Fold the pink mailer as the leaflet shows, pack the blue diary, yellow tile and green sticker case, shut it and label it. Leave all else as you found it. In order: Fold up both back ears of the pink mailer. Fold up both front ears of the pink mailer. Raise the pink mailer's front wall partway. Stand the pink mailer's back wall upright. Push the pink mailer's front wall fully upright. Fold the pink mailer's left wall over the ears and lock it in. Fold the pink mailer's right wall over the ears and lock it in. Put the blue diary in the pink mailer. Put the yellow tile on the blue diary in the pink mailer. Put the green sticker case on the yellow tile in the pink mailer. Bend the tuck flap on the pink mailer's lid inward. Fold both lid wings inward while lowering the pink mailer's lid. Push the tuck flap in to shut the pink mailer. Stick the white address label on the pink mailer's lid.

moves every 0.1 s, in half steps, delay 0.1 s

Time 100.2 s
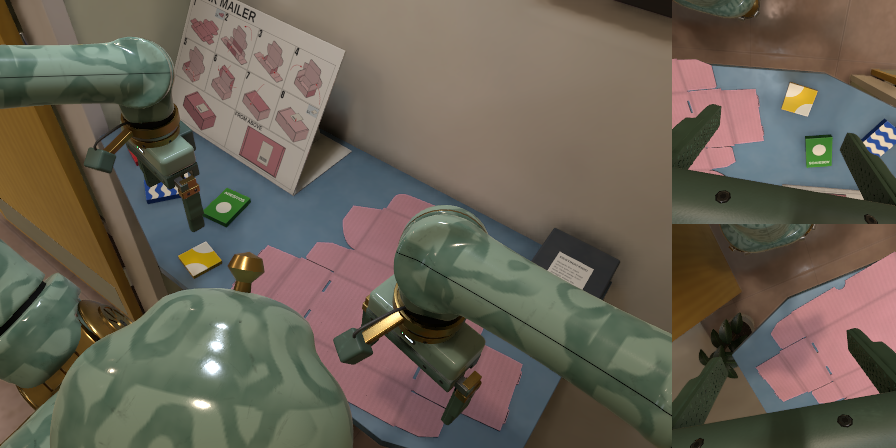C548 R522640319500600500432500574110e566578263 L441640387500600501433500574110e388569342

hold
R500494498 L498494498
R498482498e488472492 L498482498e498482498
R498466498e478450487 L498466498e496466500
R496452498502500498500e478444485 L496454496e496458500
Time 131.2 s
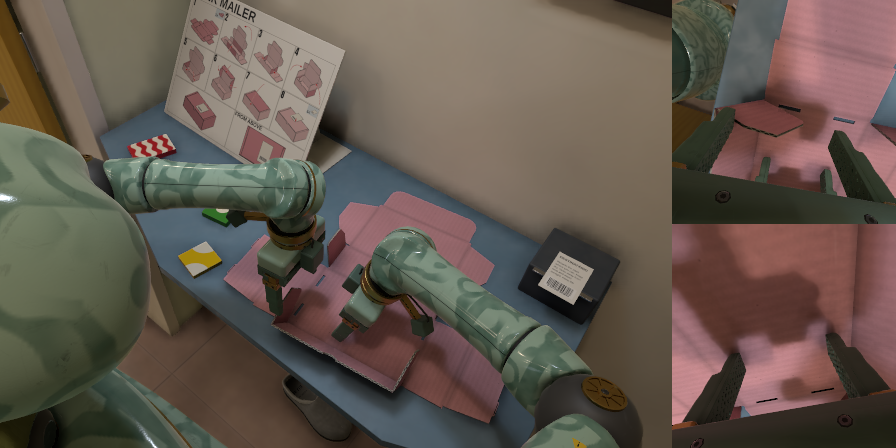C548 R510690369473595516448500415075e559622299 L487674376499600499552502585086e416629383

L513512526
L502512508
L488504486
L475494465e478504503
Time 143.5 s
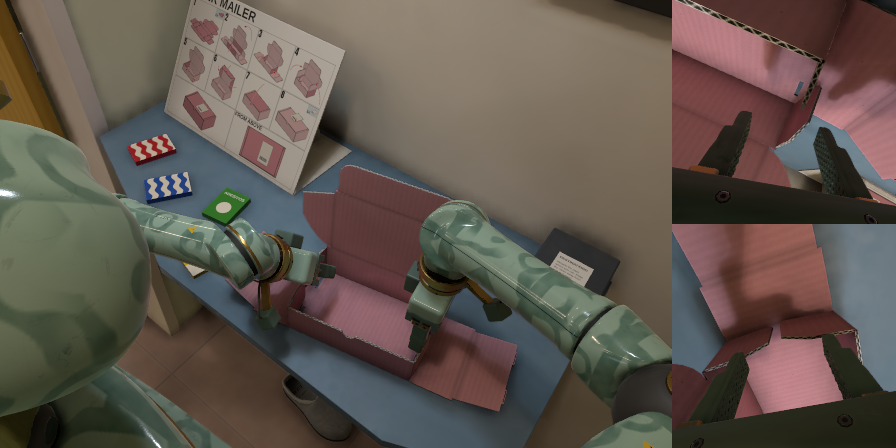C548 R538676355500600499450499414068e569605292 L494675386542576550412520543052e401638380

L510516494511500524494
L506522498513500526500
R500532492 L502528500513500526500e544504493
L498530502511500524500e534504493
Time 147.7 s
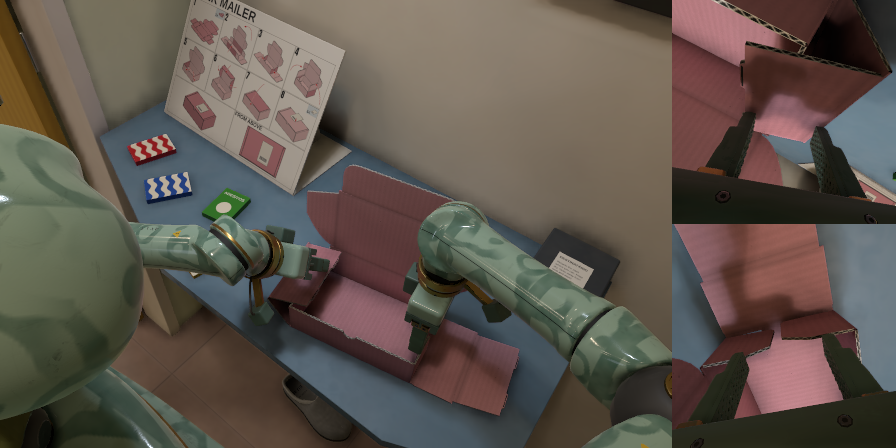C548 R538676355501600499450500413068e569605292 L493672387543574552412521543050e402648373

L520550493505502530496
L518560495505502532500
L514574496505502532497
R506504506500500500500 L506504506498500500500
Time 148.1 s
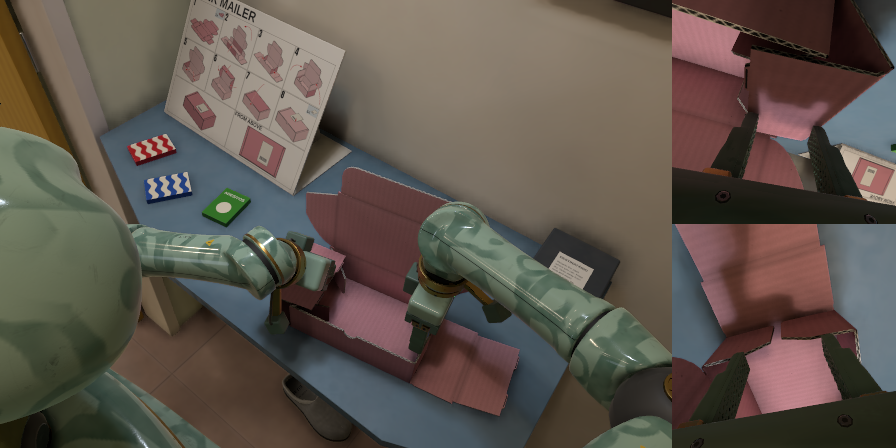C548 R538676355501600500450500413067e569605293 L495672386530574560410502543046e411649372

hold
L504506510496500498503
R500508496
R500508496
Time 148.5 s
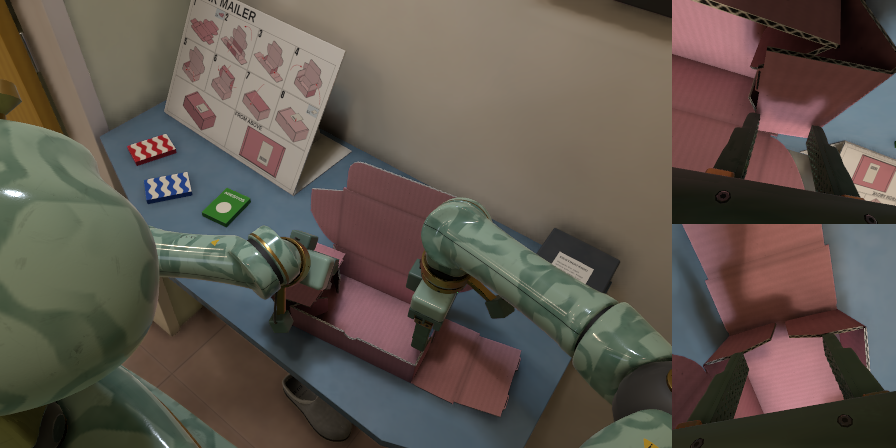C548 R539675356501600499450500413069e569605293 L496671386532573560410504543044e411650372

hold
R500508498502500502500
R504508496504500508500
R508510494506500512497
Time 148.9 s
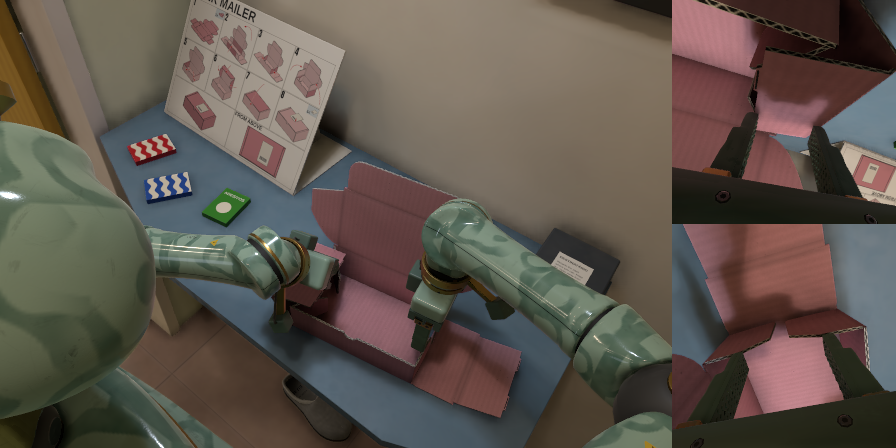C548 R539675356499600500450499413069e570605291 L496671386532574560410504543047e411650372

R506516492506500508500
R502522492502500504496
R498528492
R500532492
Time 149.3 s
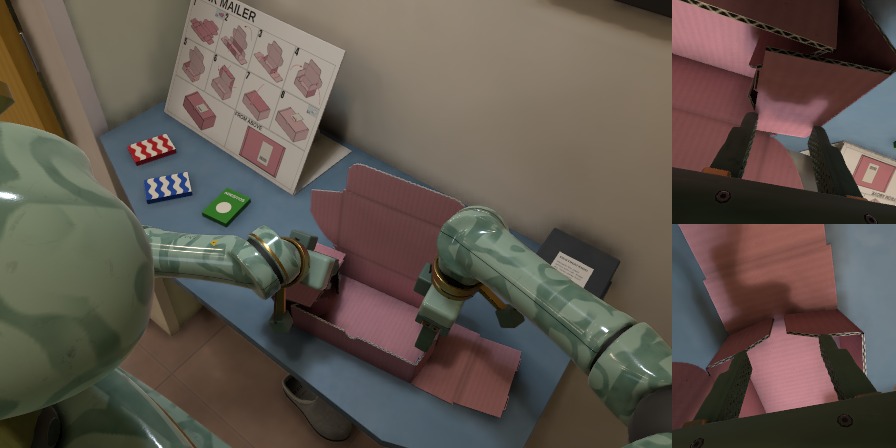C548 R540675355494600503450500413063e571606289 L496671386532574560410504543047e411650372

R500532490
hold
hold
L498496500492508508497
L494482502486512512500
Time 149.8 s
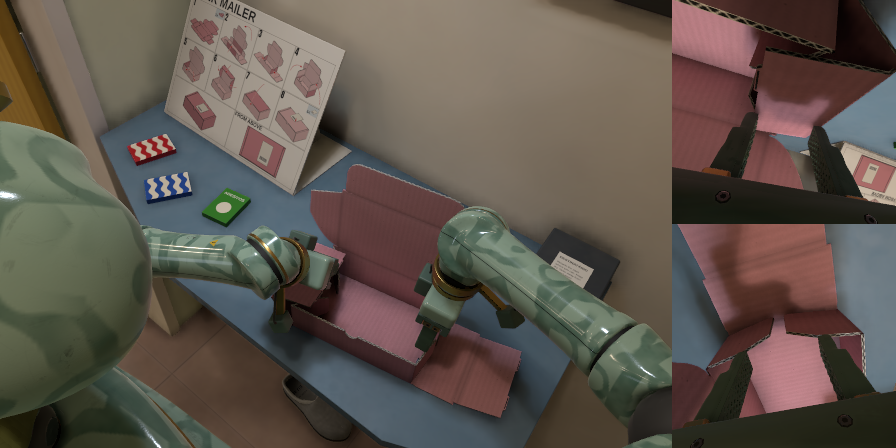C548 R540676355494600503450500413062e571607288 L496671386532574560410504543047e411650372

R498532492 L486464508480508513492e499464526
L474452511473504515474
L457452519469502517500
L447460524469502519482
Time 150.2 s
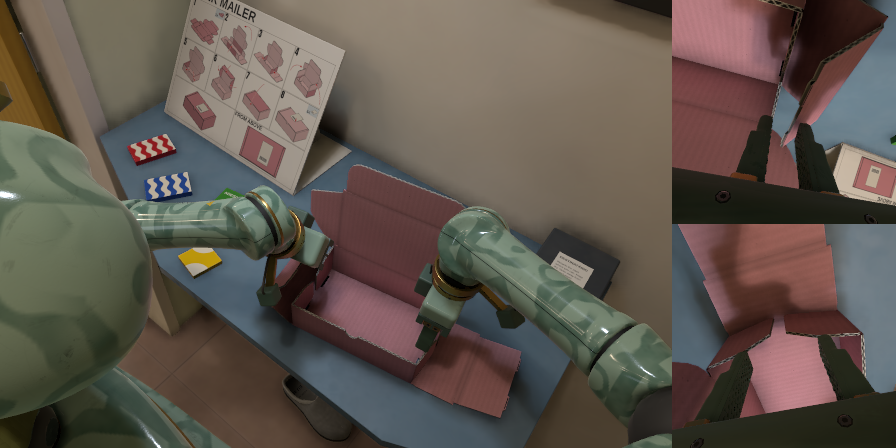C548 R540676355494600503450500413061e571606288 L492664387528584546412503548018e410643377

L441476528467502519500
L437494530469502519500
L437518532475500515500e456488505
L445532530482500511500e460510493
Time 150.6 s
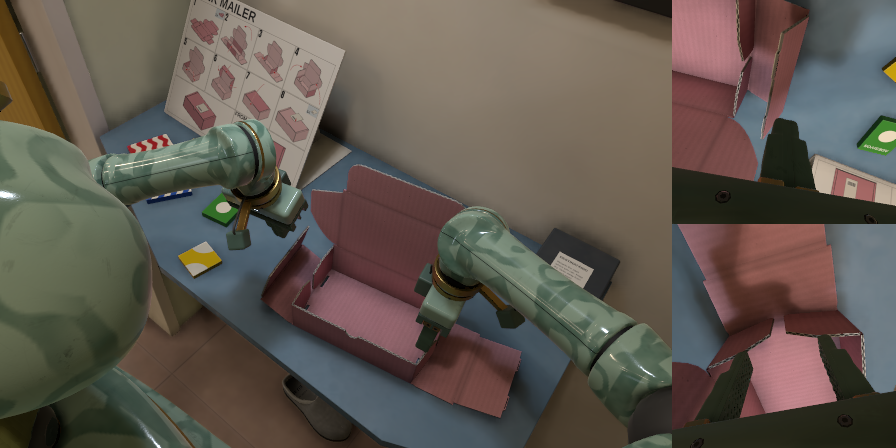C548 R540676355494600503450500413061e571606288 L479659393516596524413503549000e402633383

L467524519490500506500e474510495
L492508508
hold
hold
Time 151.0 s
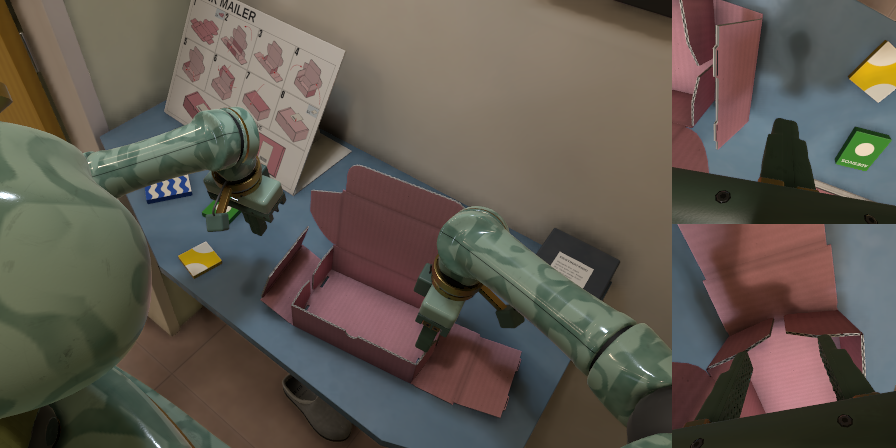C548 R540676355494600503450500413061e571607289 L471663397512598515413503549000e396634382

hold
L524496497501500482540
L546490494501500464540
L552496486501498458540
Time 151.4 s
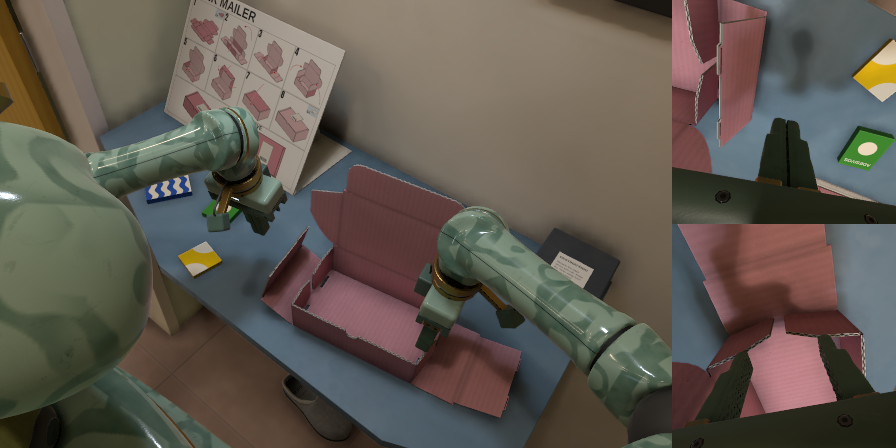C548 R540676355494600503450500413061e571607289 L473663396517597516413508549015e396636381

L551508478499494458540
L543532477499492458533
L535554483501492458500
L526564489503490464500e471576417
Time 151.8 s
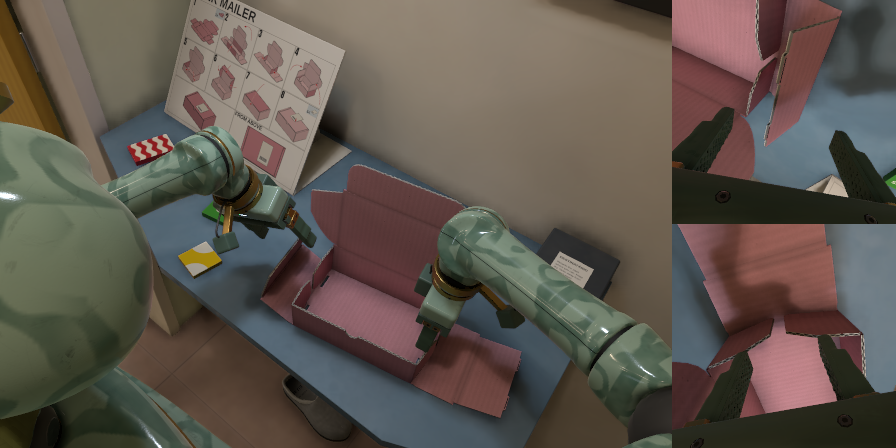C548 R540676355494600503450500413061e571607289 L484665392547587517418535546088e393649372

L524562489505490470500
L528534487507490478500
L535500485510490486500
L541474483512492490500
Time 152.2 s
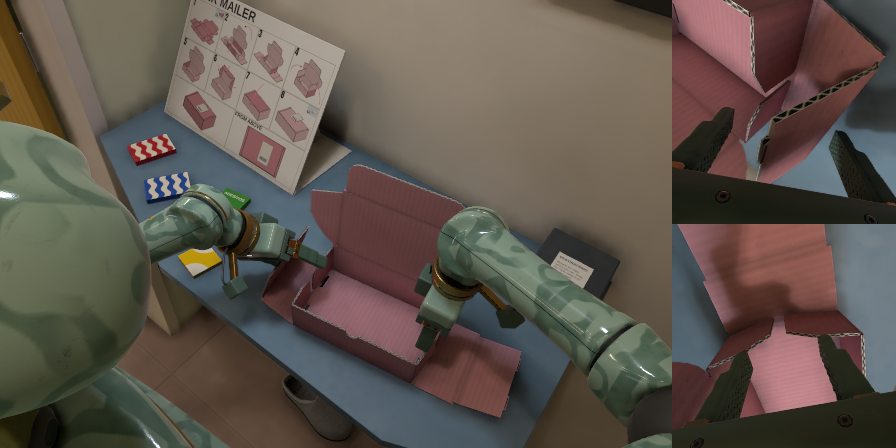C548 R540676355494600503450500413061e571606289 L490677389564573524425552542088e390662356

L545464481510492492496
L545470483506494494500
L541482485504496494483
L524496495
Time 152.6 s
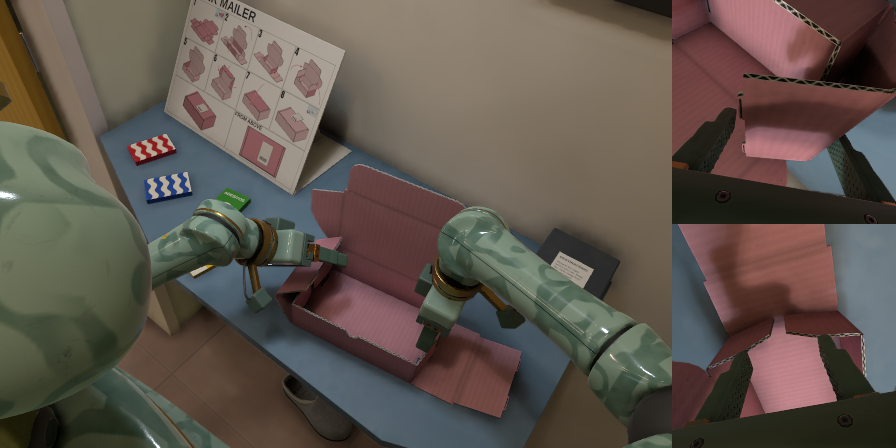C548 R540676355494600503450500413061e571606288 L499670385567567533426553542077e400666353

L512506500498500496490
L502510504498500500490
L496512508502500504485
L496508506
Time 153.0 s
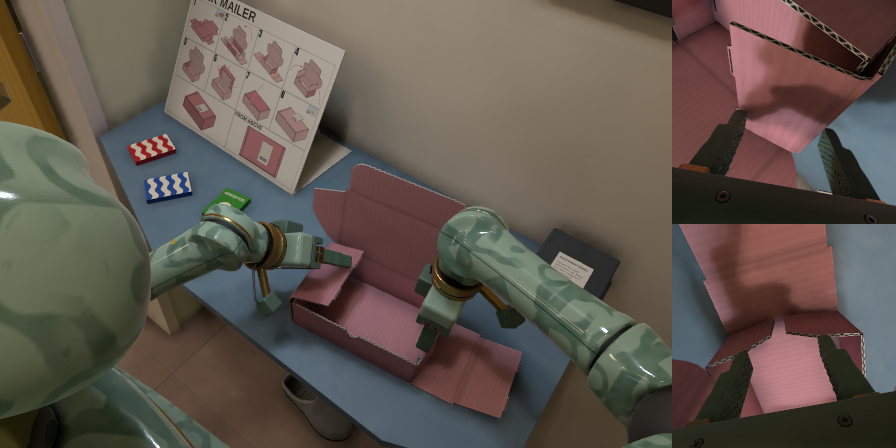C548 R540676355494600503450500413061e571606288 L500671385566567535426552542053e400666353

hold
hold
hold
hold
R502500500500500500500
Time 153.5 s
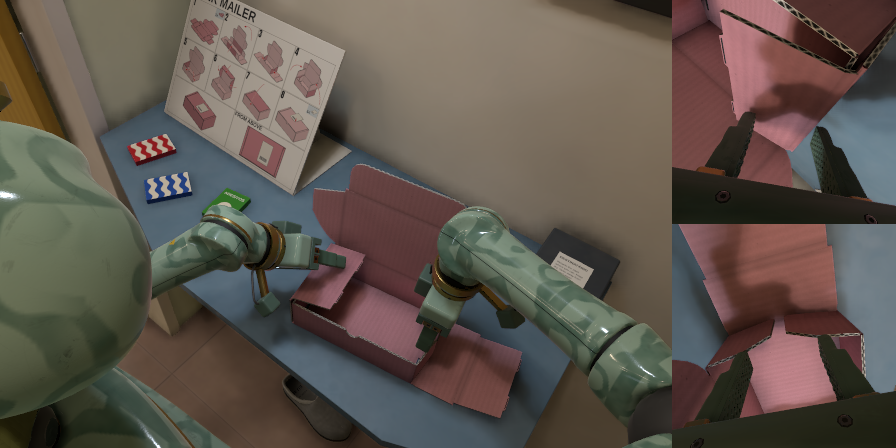C548 R540676355494600503450500413061e571606289 L500671386566567535425551543052e400666353

hold
R500504502
hold
hold
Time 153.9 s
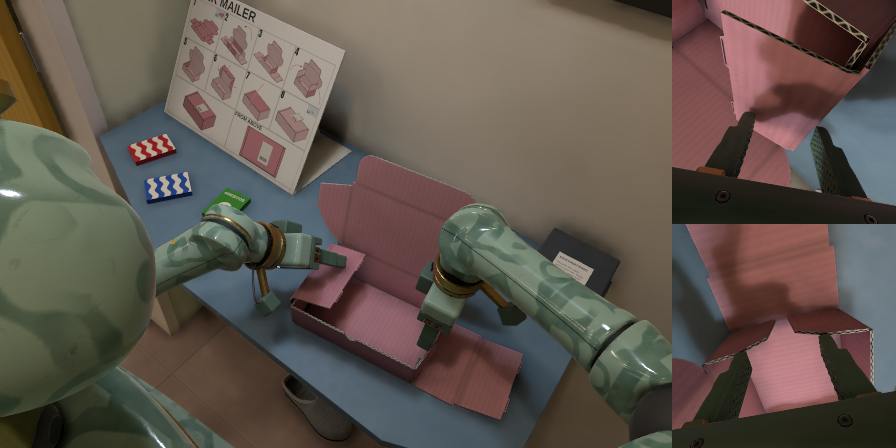C548 R540675355495600503450500413063e571606289 L500671386566567535425551542052e400666353

hold
L502504500508502512496
L506508500515502527493
R500510496 L506512498519502533500
R500512496500500500492 L504514498519500533500
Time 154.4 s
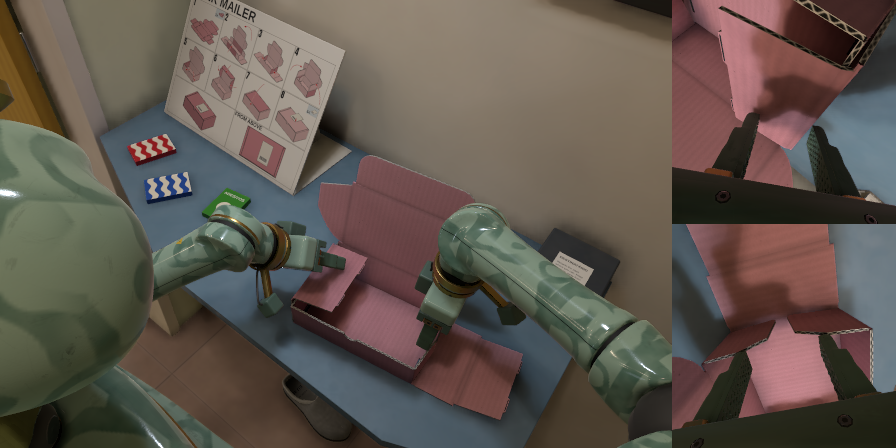C548 R540675355495600503450500413063e571606289 L500672386559571538421541546045e404666354

R500514496 L504512498515500527500
R498514496500500500491 L504510498509500516500
R498520496 L502508498506500510500
R498520496 L502506498504500508500
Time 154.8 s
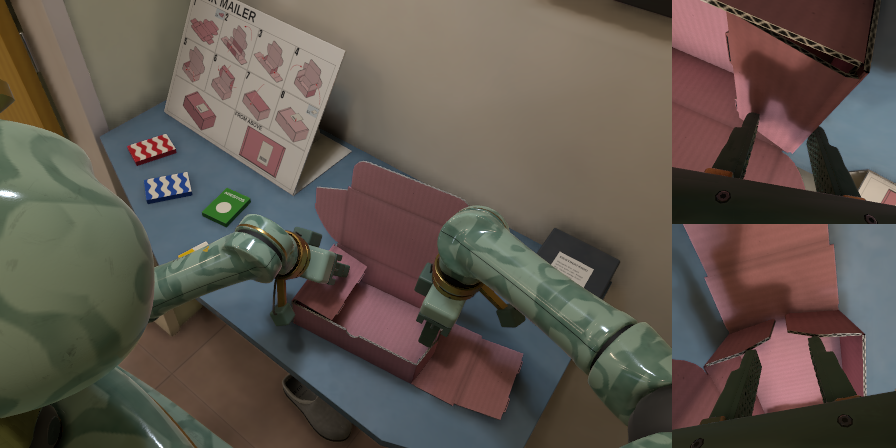C548 R540676355495600503450500413044e571606289 L501674386545576547415520549045e411665354

hold
hold
hold
L500512500506500512497
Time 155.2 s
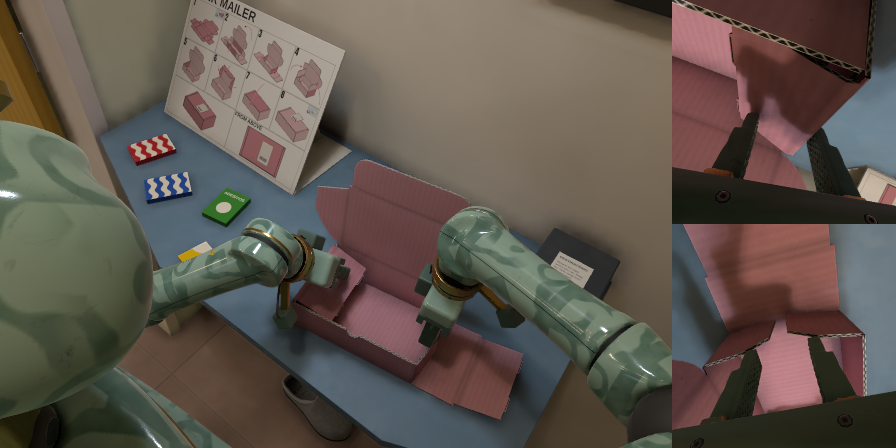C548 R540676355495600503450500413044e571606289 L501675386542576549415516550045e413665354

L498520502513500524500
R498520494500500502500 L498526504515500527500
L498532502513500524500
L496532502511500522500
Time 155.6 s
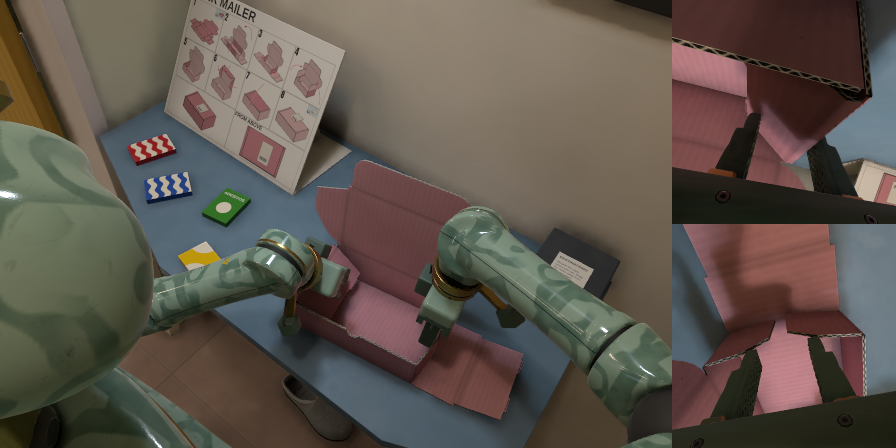C548 R540676355494600503450500413044e571607288 L501679386530578556413497550042e418665352

L494530504511500518500
L498518504506500510500
L498506500502500504500
hold
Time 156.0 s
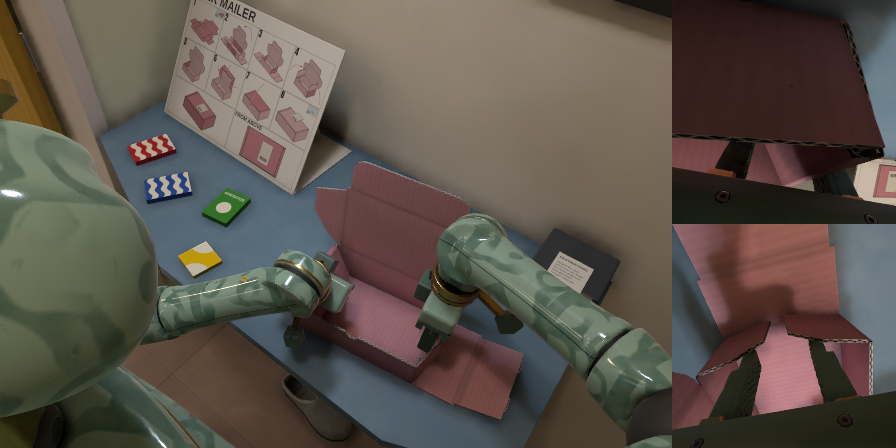C548 R540679354494600503450499413045e571608288 L500684387521577560414485549043e419666352

hold
R500500500 L494500504502500504490e498496508
L490498506504500506490
L490498506502500504490
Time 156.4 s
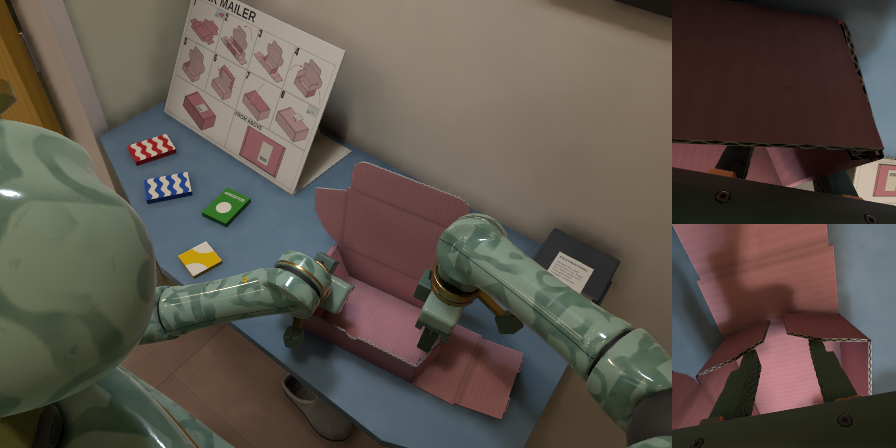C548 R540678354494600503450500413045e571608288 L499684387520576562415482549033e419665352

L492498504500500502490
L492500504500500500490
L494502506500498500490
L496500504498498498490
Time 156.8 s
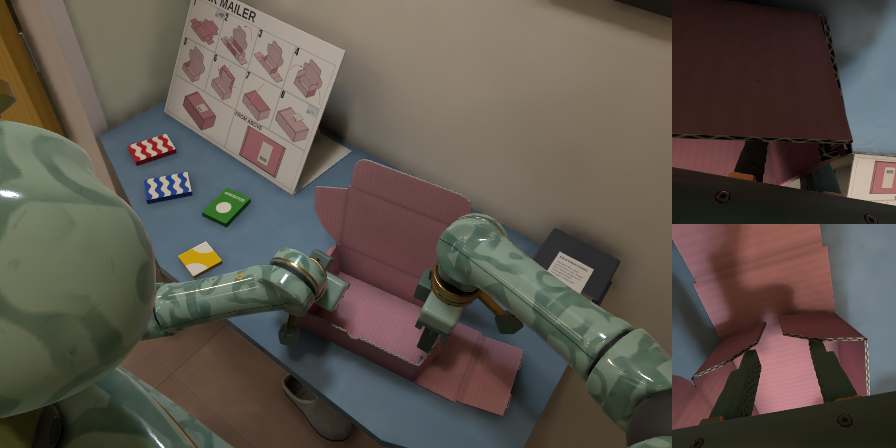C548 R540678354494600503450500413045e571608288 L498684388521576561415483550024e417665353

L498502502498498498491
L500504500498500498492
L498506500498500498493
L498510502500498502494
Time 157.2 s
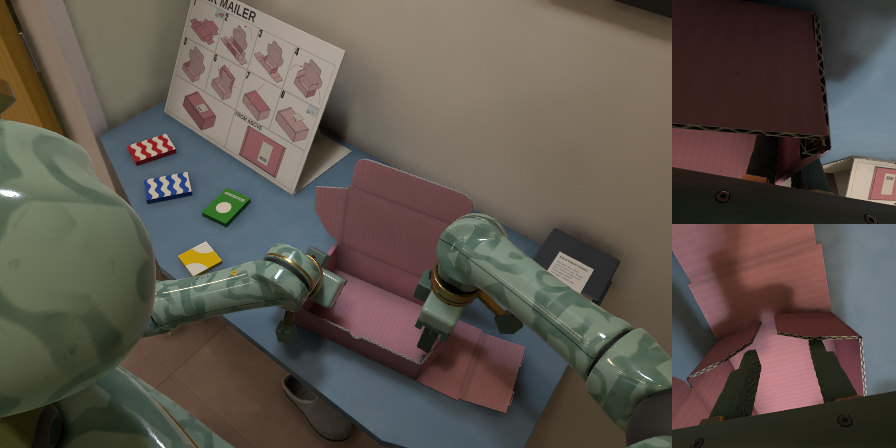C548 R540678354494600503450500413045e571608288 L498683388524577559414489550012e416665353

L498510504502498506495
L498510504504498506495
hold
hold
hold
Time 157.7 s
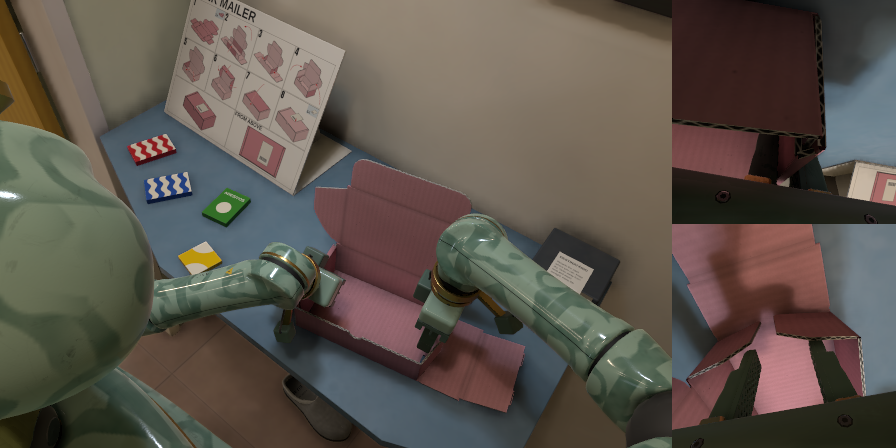C548 R540678354494600503450500413045e571608288 L498684388526577558414492550010e414665354

hold
L498514504504498506509
L498520502
L498524502504498506500
L498522502500500502509
L500524502
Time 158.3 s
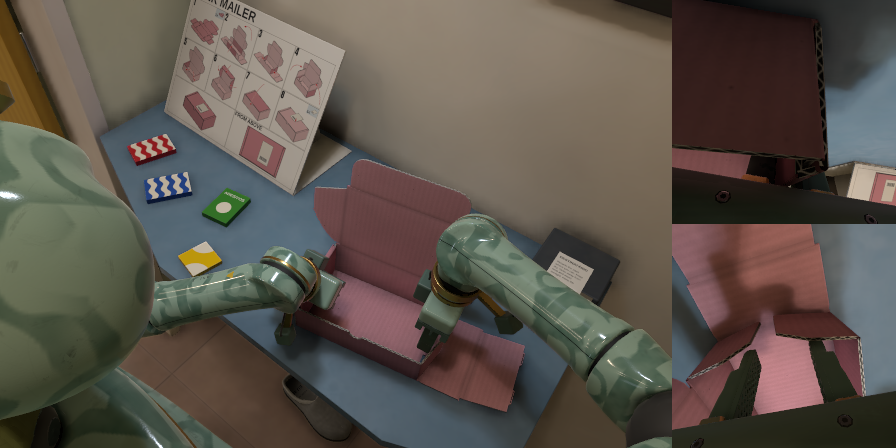C548 R540678354494600503450500413045e571608288 L497685388526577559414491550012e414665353

L500526502500500500500
L500524502
L500524504504500498500
L502524504
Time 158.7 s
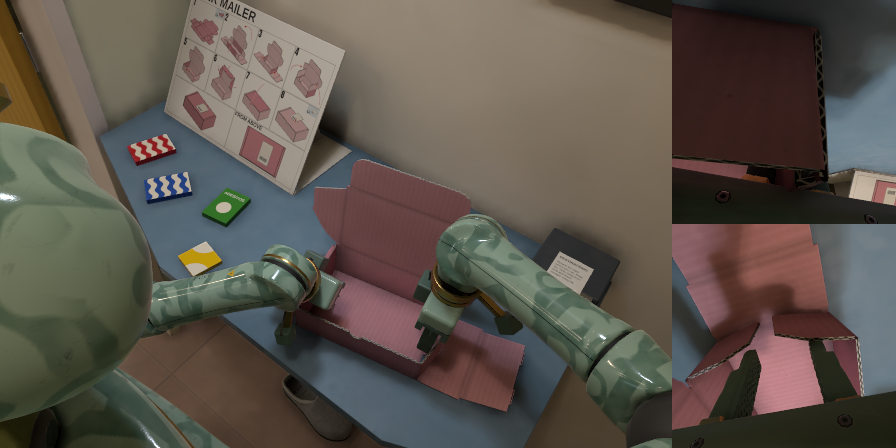C548 R540678354494600503450500413045e571608288 L497687387525579556414492550012e414665353

L500524504506500500512
L500526506510500502500
L498526508512500506507
L498526506512500504500
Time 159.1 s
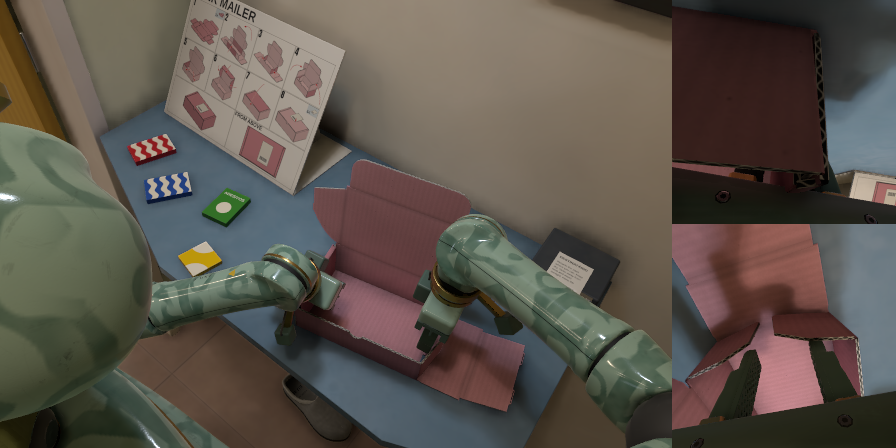C548 R540678354494600503450500413045e571608288 L497687388523579556414490550030e415666353

hold
hold
L502524506508500498500
L504518504504500492500
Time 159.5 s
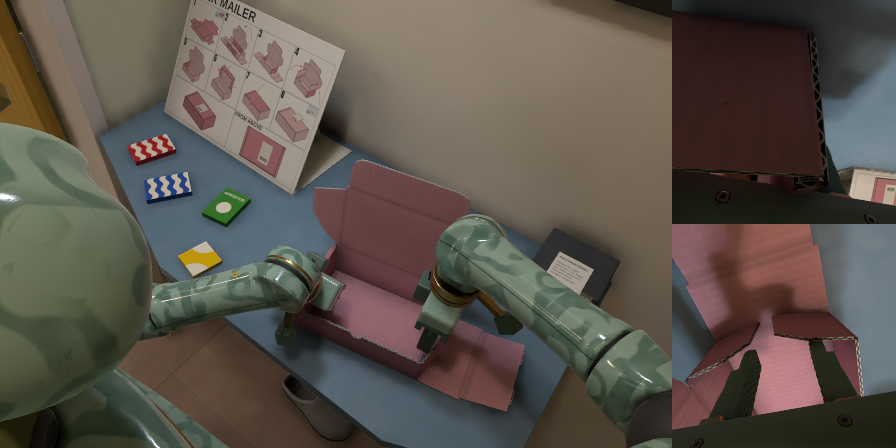C548 R540678354494600503450500413045e571608288 L497687388522579557414488550030e416666353

L506510504502498486500
Le480496511
L502510506
L500512504506500496500
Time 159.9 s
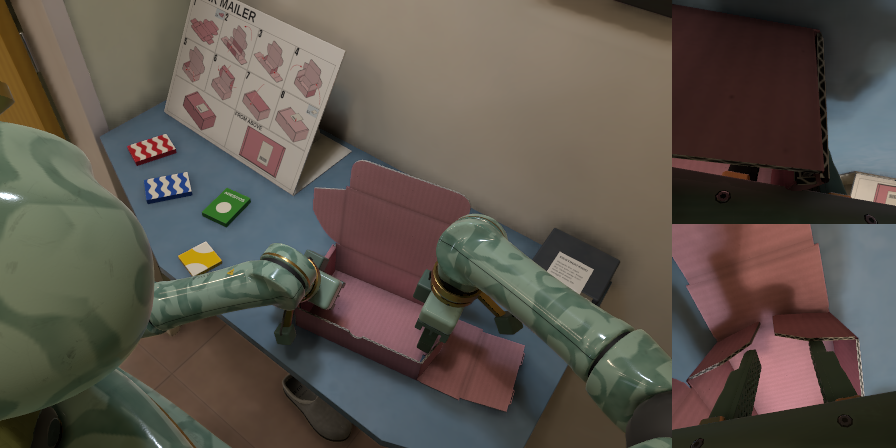C548 R540678354494600503450500413045e571608288 L497687387526579555414493550030e414665354

hold
hold
hold
R502496500
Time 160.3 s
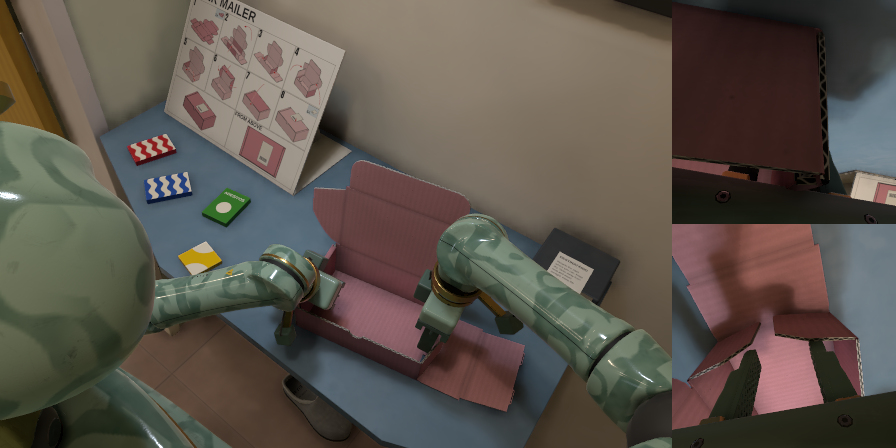C548 R540678354494600503450500413045e571608288 L498687387527579556414494550030e414665354

R506472498500504500500
R514452496500512500490
R536466487502536502500
R559492478504564502489
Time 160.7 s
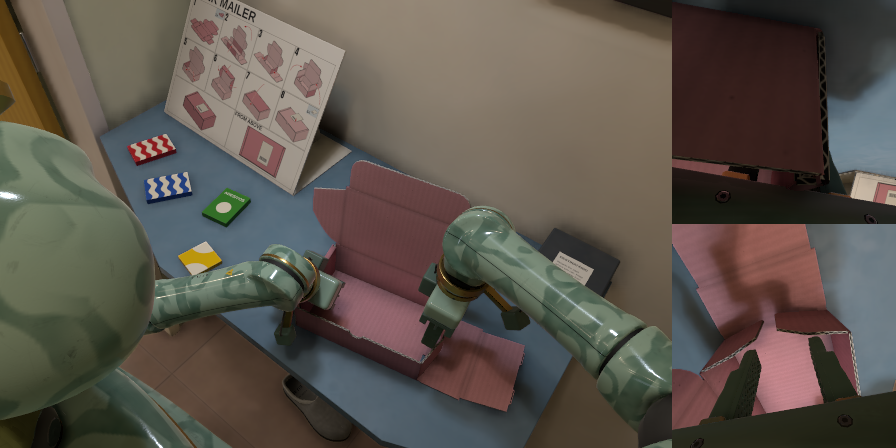C548 R542673354494600504447500415037e573604287 L498687387527579556414494550030e414665354

R567504476506574502500
R569506474506578502491
R567506474504576504500 L500514504
R567506476504576504492
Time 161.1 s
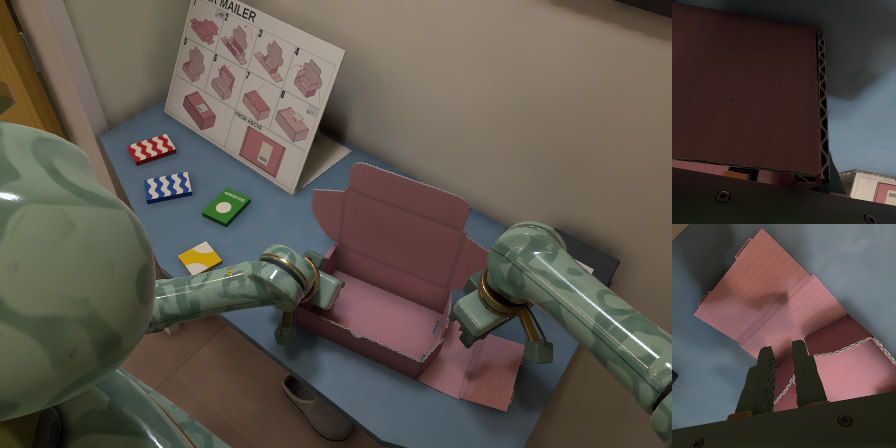C548 R556672348497599511411502455017e578602275 L498687387527579556414494550030e413665354

R567518478506578502500
R563530480506578502492
R559540484506576502500
R552540486504570502500e502508486
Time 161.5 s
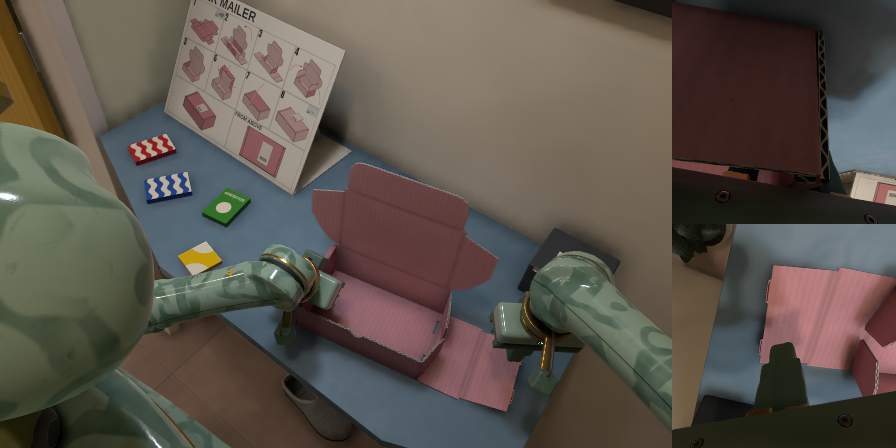C548 R570676343503599515401501514000e581603266 L498686387527579556414494550030e414665354

R532526491502544500500e500502496
hold
hold
hold
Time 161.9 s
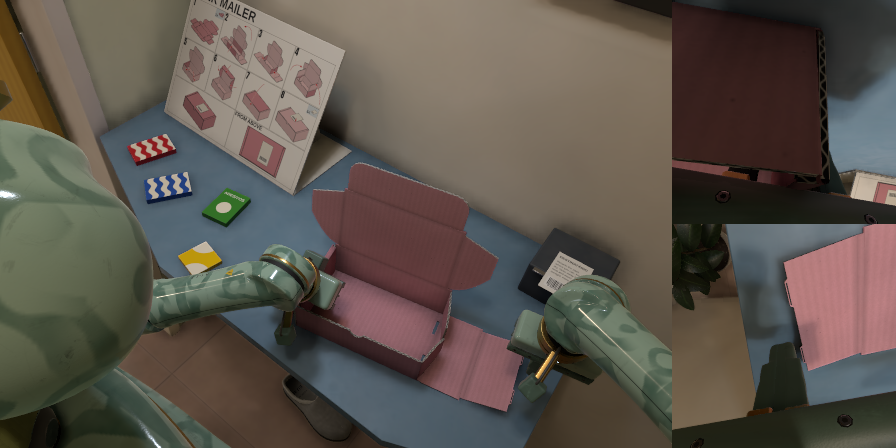C548 R577681340508598515411500546000e582604264 L498686387527579556414494550030e413665354

hold
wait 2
R500498500
hold
hold
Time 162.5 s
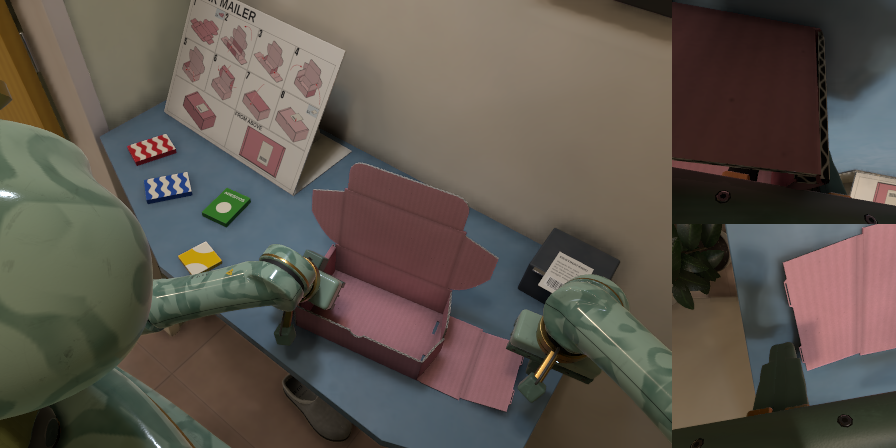C548 R577681340508598515411500546000e582604264 L498687387527579556414494550030e413665354

hold
R498538496504500508500
R494568494507502516500
R490550498511502518500
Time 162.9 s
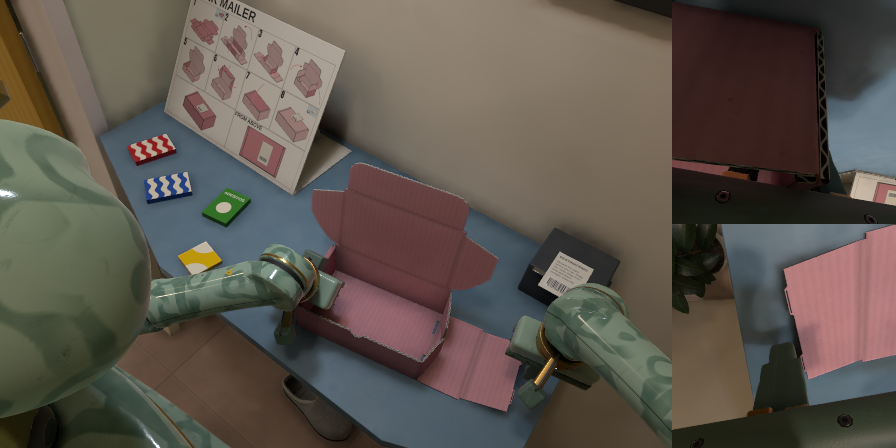C548 R577687339504598517411496546000e582606264 L497687387527579556414494550030e413665354

R486512506511500520500
R486484508511498522500
R490470508513500526500
R484460511515500529500
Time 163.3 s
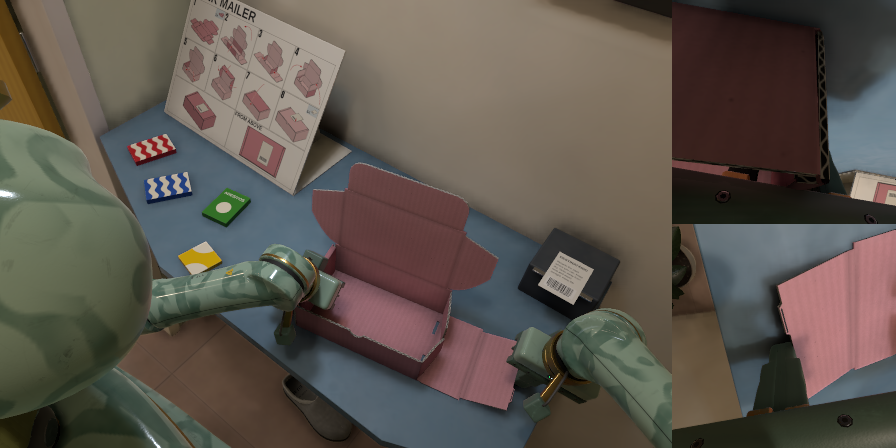C548 R574688340488596526414477545000e582610259 L498687387527579556414494550030e413665354

R473454515517500531510
R463452521517500531500
R459456523517500531540
R457466525519502529500
